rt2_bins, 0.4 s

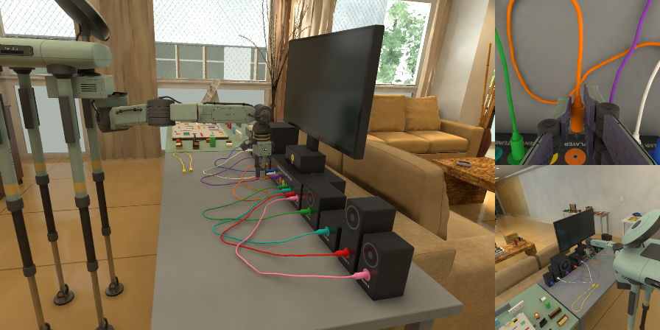R 810 -291 68, 5 0 -100, -2 100 0, 12. Base. Camera 483 -1380 487, 23 92 -32, 97 -23 4

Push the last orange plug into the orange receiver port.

0 145 127 121 128 128 125 255 128 128 128
